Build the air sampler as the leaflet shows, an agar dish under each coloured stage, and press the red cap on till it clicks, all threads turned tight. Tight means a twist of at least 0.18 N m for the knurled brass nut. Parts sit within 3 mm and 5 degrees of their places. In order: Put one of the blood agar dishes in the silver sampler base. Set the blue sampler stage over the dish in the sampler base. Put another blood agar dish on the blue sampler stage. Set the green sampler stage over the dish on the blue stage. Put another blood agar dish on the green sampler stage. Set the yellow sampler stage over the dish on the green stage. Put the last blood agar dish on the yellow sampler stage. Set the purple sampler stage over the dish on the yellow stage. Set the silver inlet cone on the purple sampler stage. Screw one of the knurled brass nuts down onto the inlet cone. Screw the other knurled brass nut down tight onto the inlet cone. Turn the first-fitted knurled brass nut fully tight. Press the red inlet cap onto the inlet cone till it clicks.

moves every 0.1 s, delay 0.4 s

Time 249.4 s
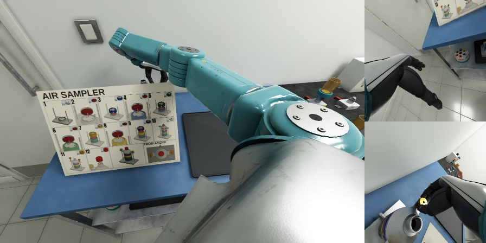C545 R471587399500600500594500533018t513531624i520563625m504564625e503541345 L413615235505600496580494440096t515512623i521394624m504394625e456612175 E447546

R500499501499491500500t499499500e513498506
R500500500499481500500t500499500i500502500m501502500
R500500500499469500500t500498500i500502500m501502500
R500501499499458500500t500498500i500503500m500503500
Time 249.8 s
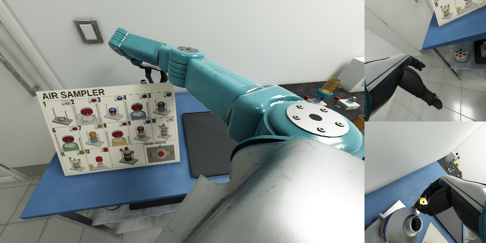C545 R470587399500600501594500534019t514530624i520564625m504564625e503541345 L413615235505600496580494440096t515512623i521394624m504394625e456612175 E447546

R500501498499452500500i500501500m500502500
R500500498499450501500t500499499e554497509
R500500498499450501500
R500500498499450500500
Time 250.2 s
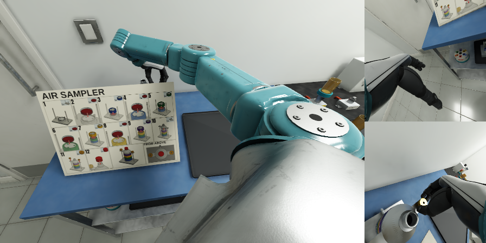C545 R470587400501600500582499557024t514527625i521566625m504566625e513541349 L413615235505600496580494440096t515512623i521394624m504394625e456612175 E447546

R500500499500450500500
R500500499500450501500t501500500
R501500499499450501500i500501500
R500499499499450500500e523496496
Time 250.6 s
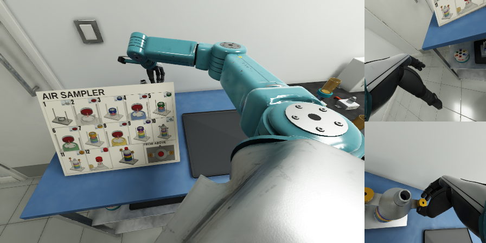C545 R470587399500600500524500597027t514526624i521567625m504568625e535541353 L413615235505600496580494440096t515512623i521394624m504394625e456612174 E447546

R500500500499452500500
R501500501499455501500
R501499501500456501500
R501500501500455501500
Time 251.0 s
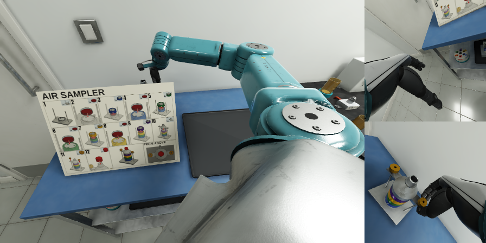C545 R470588398501600500452500588027t514525624i521567625m504568625e551541352 L413615235505600496580494440096t515512623i521394624m504394625e456612174 E447546

R500500500500460501500
R499500500500476501500
hold
hold
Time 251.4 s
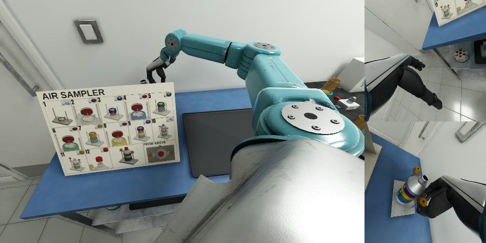C545 R471588398501600500407501538028t514525624i521568625m504568625e553541352 L413615235505600496580494440096t515512623i521394624m504394625e456612174 E447546

R500500499500502499500m500499500
R500501500500505499500t501504500i501496500m500495500
R500500500500513500500m500495500
R500500500500521500500i500496501m500495500
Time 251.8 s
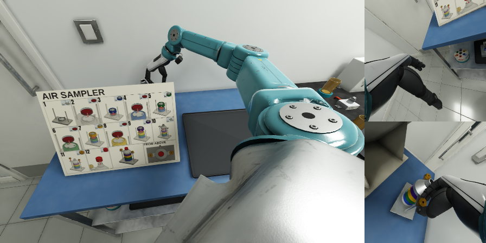C545 R471587398499600500400499501028t514525624i521568625m504568625e547543353 L413615235505600496580494440096t515512623i521394624m504394625e456612174 E447546

R500500500501531500500t500498500i500496500m500499499
R500500500501539500500t500502500i500498499m500498499
R500500500500543500500t501508498i499495498m500497499e508492499
R500500501500545500500t502514496i499492497m500494498
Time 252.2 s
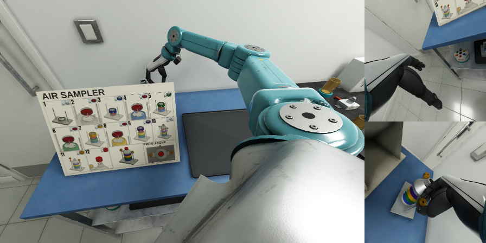C545 R471588398500600500401500510022t515528624i521565625m504564626e549543352 L413615235505600496580494440096t515512623i521394624m504394625e456612174 E447546

R500500501500547501500t501514496i499491497
R500500502500549501500i499490497m500493498
R500499502500550500500
R500499502500551500500t500510498i500492498
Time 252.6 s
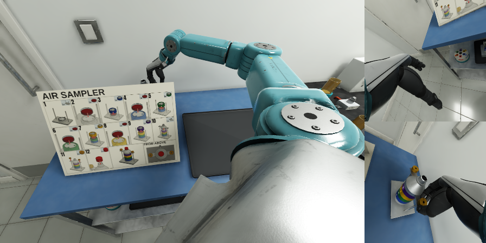C545 R471588398501600500419501559020t515529624i521563625m504564626e555540352 L413615235505600496580494440096t515512623i521394624m504394625e456612175 E447546

R500499502501551500500t500509498i500494498m501495498
R501500501501550500500i500495499e454499499
R501500501500550500500t500511497
R501499501500550500500t500510497
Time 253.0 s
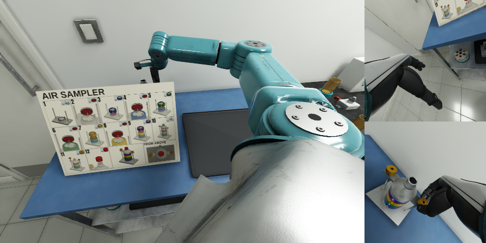C545 R470587398500600500477501597018t516530624i521562625m504563626e547540353 L413615235505600496580494440096t515512623i521394624m504394625e456612175 E447546

R501500500500546499500t500512497i499495498
R501500500500540499500t501513497i499494498m500495498
R501499500500535500500t501515496i499493497m500494497
R501499500501525500500
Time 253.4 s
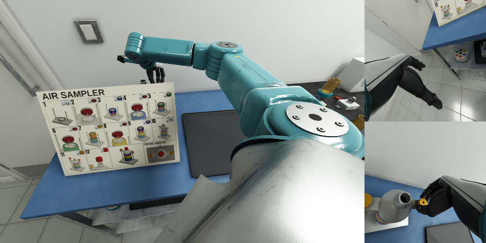C545 R470588399500600500549500587019t515529624i522562625m504563625e527541353 L413615235505600496580494440096t515512623i521394624m504394625e456612174 E447546

R500499500501512499500t501514496
R500499500m500493498
R500499500500499500500
hold
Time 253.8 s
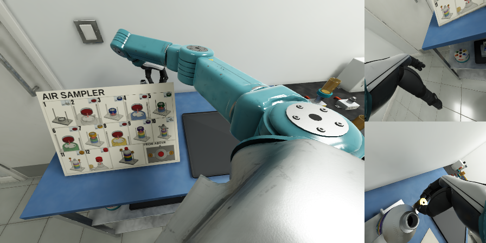C545 R470588399500600499591500543018t515529624i521562625m504563625e507541346 L413615235505600496580494440096t515512623i521394624m504394625e456612174 E447546

Rt501513496
Rt500506499i500496499m500497499
R501499500500498500500t500499500i500501500m500501500
R500499500500491500500
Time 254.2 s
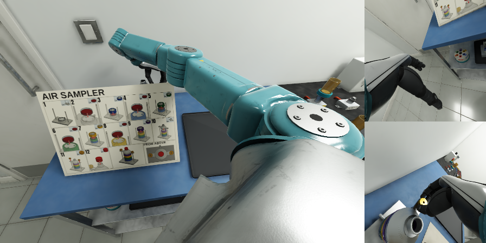C545 R470588399501600500595499532018t515530624i521562625m504563626e502541344 L413615235505600496580494440096t515512623i521394624m504394625e456612174 E447546

R500500500500481500500t500499500i500501500m500502500
R500500500500469501500t500498500i500502500m500502500e542499518
R500500500500458501500m500502500
R500500499499452500500
R500500499499451500500m500502500
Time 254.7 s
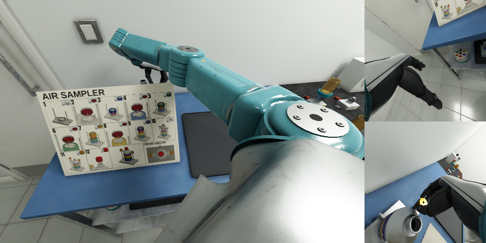C545 R470588399501600500593499537022t515528624i522564625m504565626e504541345 L413615235505600496580494440096t515512623i521394624m504394625e456612174 E447546

R500500498499450500500
R500500498500450500500
R500500499500450500500i500501500e544497499
R500500499499450501500
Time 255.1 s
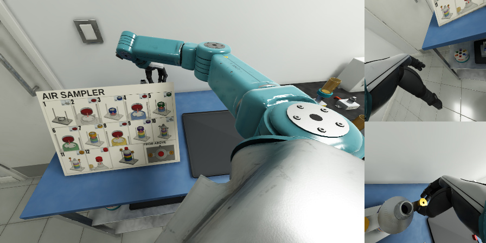C545 R470587399500600500558499581025t515526624i522566625m504567626e524541352 L413615235505600496580494440096t515512623i521394624m504394625e456612174 E447546

R500500499499451501500i499501500
R501500500499451501500m501499499
R501499501499452501500i500501500
R500499501500454501500
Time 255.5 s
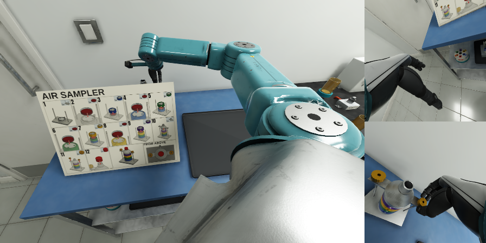C545 R470588398501600501488500599026t515526624i522566625m504568626e544540353 L413615235505600496580494440096t515512623i521394624m504394625e456612175 E447546

R500499501500456501500
R501500501500456500500
R500500500500459500500e476502504
R499500499500474501500
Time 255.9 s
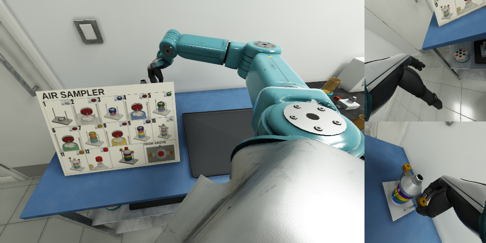C545 R471587398501600500425501566027t515526624i521567625m504568625e555540352 L413615235505600496580494440096t515512623i521394624m504394625e456612175 E447546

hold
R501500500
hold
Rt500503500i500498500m500497500
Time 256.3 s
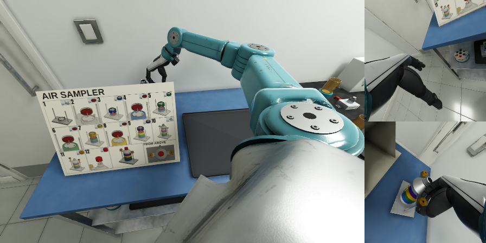C545 R471588398501600500400501509027t515526624i521568625m505567625e549542352 L413615235505600496580494440096t515512623i521394624m504394625e456612175 E447546

R500500500500502500500t500504500i500496500m500496500
R500500500500506500500t500504500m500496500
R500501500500513499500t500499500i500496500m500495500
R500501500500522499500t500501500i499500500m499500500
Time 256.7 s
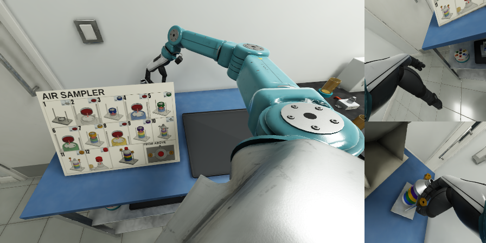C545 R471587398500600500400500501027t515526624i521568625m505567625e547542353 L413615235505600496580494440096t515512623i521394624m504394625e456612174 E447546

R500501500500532500500t501507498i499497499m500499499
R500500501500540500500t502514496i499494498m500497498
R499500501500544500500t502516495i500491497m500494497
R499500501501545501500t501514496m500494498
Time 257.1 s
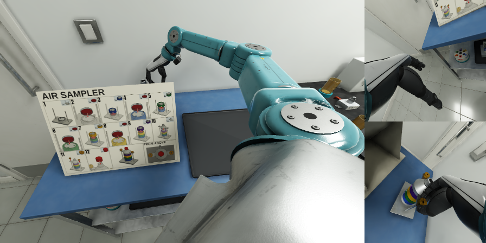C545 R471587398500600500401500511021t515528624i521564625m505564626e549542352 L413615235505600496580494440096t515512623i521394624m504394625e456612174 E447546

R499499501501547501500i500491497e490497502
R499499502500549500500
R499499502500550500500
R499499502501550500500t502511497i499493498m500496498
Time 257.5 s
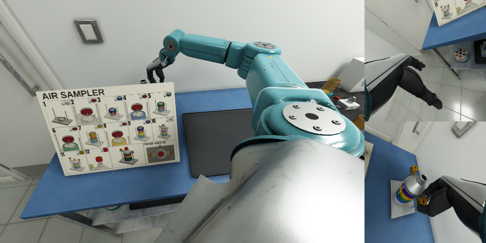C545 R471588398501600500421501561019t515531624i521564625m504564625e554541352 L413615235505600496580494440096t515512623i521394624m504394625e456612175 E447546

R500499502501550500500t502513496e457499502
R500499502500550500500t502514496i499492498m501495498
R500499502500551500500
R501499502500550500500
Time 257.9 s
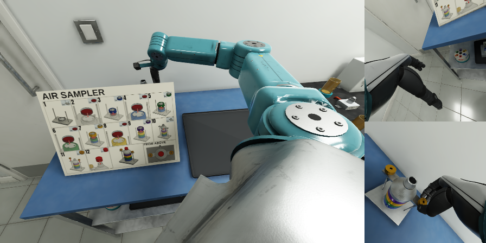C545 R470588398501600500479501598018t514530624i522563625m504563625e546540353 L413615235505600496580494440096t515512623i521394624m504394625e456612175 E447546

R501499501501546500500
R501499501501540500500
R500499501500536500500
R500499501500524500500
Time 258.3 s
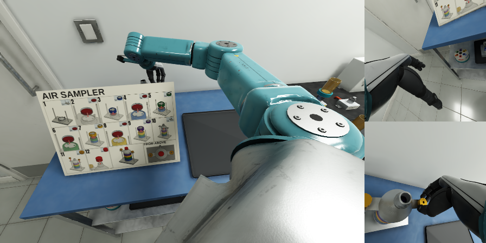C545 R470588399500600500550500586018t514530624i521562625m504563625e527541352 L413615235505600496580494440096t515512623i521394624m504394625e456612175 E447546

R500499500500510500500t504515496
hold
Rt504511497i499495498m500496498
Rt504509498i499496499m500497499
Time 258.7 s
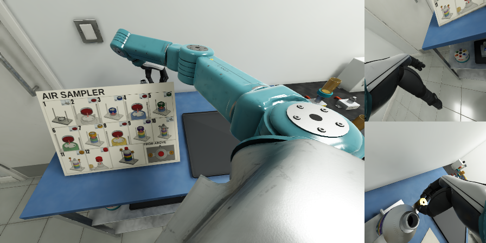C545 R470588399500600500591500541018t513530624i521562625m504563625e506541346 L413615235505600496580494440096t515512623i521394624m504394625e456612175 E447546

Rt501504499i500498499m500498499
R501499500500498500500t499500500i500499500m501500500
R500500501500491500500t499499500i500501500m500501500e515498506
R500500500500481500500t500499500i500501500m500502500
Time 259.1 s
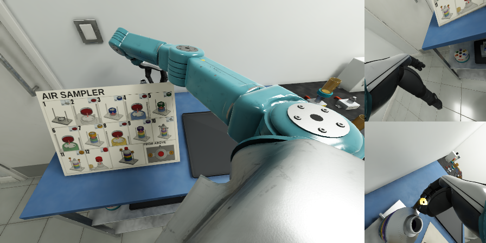C545 R470588399500600500594500533019t514530624i521563625m504564625e502540344 L413615235505600496580494440096t515512623i521394624m504394625e456612175 E447546

R500500500500468500500t500498500i500502500m500502500
R500500499500458500500
R500500499500452500500
R500500498499450500500e551497509
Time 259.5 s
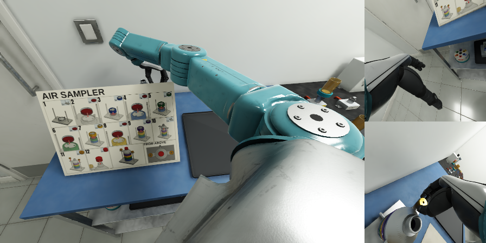C545 R471588399500600500592500538022t513528624i521564625m505565625e505540346 L413615235505600496580494440096t515512623i521394624m504394625e456612175 E447546

R500500498499450500500
R499500499499451500500
R500500499499450500500t501500500i500501500
R500500499499450501500m500501500
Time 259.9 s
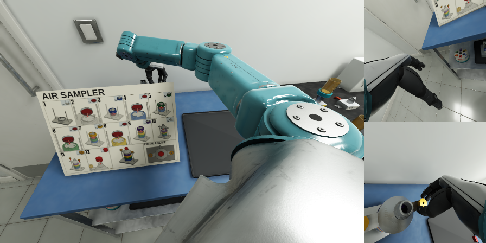C545 R470588399500600501557499582026t514526624i521566625m505567625e524541352 L413615235505600496580494440096t515512623i521394624m504394625e456612174 E447546

R500500499500450501500i500501500e534498495
R500500499500450501500i500501500
R500499500499452501500
R501499501499455501500
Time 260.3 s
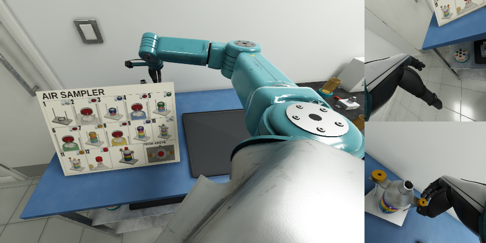C545 R470588399501600500487500599026t514526624i521566625m505567625e544540353 L413615235505600496580494440096t515512623i521394624m504394625e456612175 E447546

R501499501500456501500
R501500501500456500500
R500500500500460500500
R499500500500476501500
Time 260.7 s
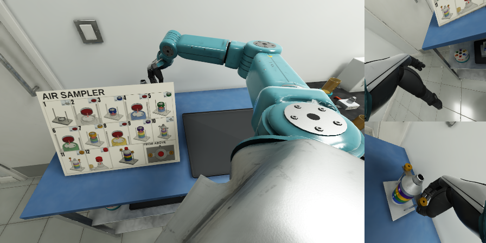C545 R471588398501600500424501565027t514526624i521567625m505568625e554540352 L413615235505600496580494440096t515512623i521394624m504394625e456612175 E447546

hold
hold
hold
R499500500500502500500t501504500i500497500m500496500
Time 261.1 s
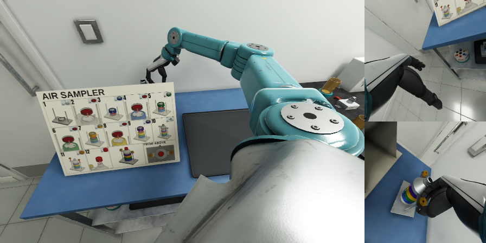C545 R471588398500600500400500508027t514526624i521568625m505568625e549542353 L413615235505600496580494440096t515512623i521394624m504394625e456612174 E447546

R500500500500505500500t501505500i500495500m500495500
R500500500500513499500t500505500m500495500e509496499
R500500500500521499500t500499500m499500500
R500500500500531500500t501506498i500497499m500498499
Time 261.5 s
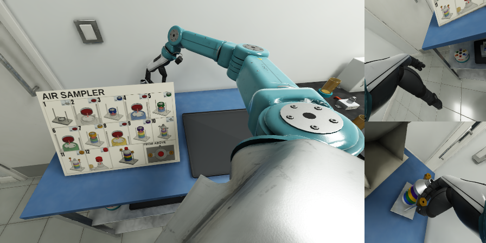C545 R471588398500600500400500501027t514526624i521568625m505568625e547542353 L413615235505600496580494440096t515512623i521394624m504394625e456612174 E447546

R500501500500539500500t502512497i499494498m500496498
R499500500500543500500t502516496i499491497m500495498
R499500500500545500500i499490497m500495498
R499500501501547501500m500494498e488496503
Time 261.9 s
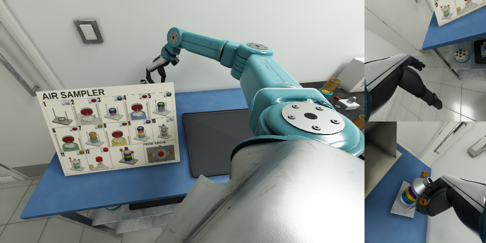C545 R471588398501600500402501519021t514528625i521564626m504564626e551541352 L413615235505600496580494440096t515512623i521394624m504394625e456612174 E447546

R499500502501549501500
R499500502501550500500
R499500502500550500500
R500500502500550500500e457499502
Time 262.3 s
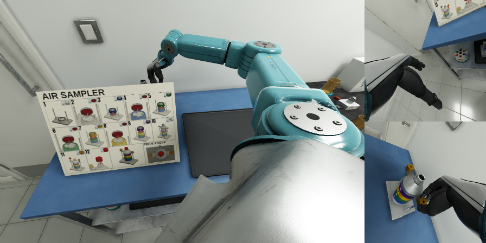C545 R471588398501600499430501572018t515531624i521564625m504564625e554540352 L413615235505600496580494440096t515512623i521394624m504394625e456612174 E447546

R500500502500550500500
R500500502501550500500
R500500502501550500500
R501500501500547500500
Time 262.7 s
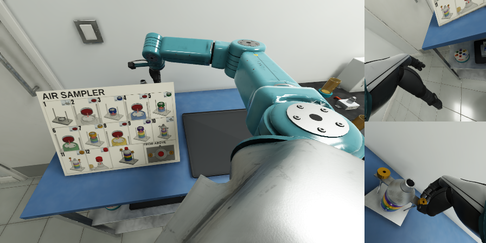C545 R470588399501600500495500600018t515530624i521563625m504563625e542540353 L413615235505600496580494440096t515512623i521394624m504394625e456612175 E447546

R501500501500541500500
R501500501500536500500
R501499501500525500500
R500500500500511500500
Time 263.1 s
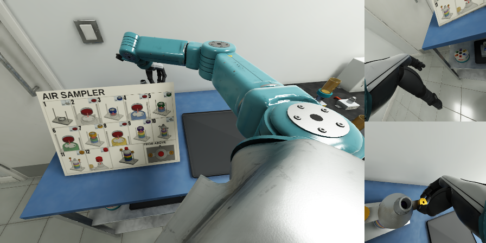C545 R470588399500600500564500577018t514530624i521562625m504563625e522541352 L413615235505600496580494440096t515512623i521394624m504394625e456612175 E447546

hold
R500500500501500499500
hold
R500500500500500500500m501496498
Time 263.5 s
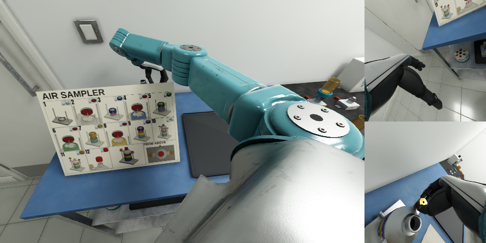C545 R471588399500600500594500535018t514530624i521563625m504563625e504540345 L413615235505600496580494440096t515512623i521394624m504394625e456612174 E447546

Rt501507498i500496499m500498499
R500499500500498500500t500499500i500501500m499500500
R500499501500491500500m500501500
R500500501500482500500t500498500i500501500m500502500e526498512
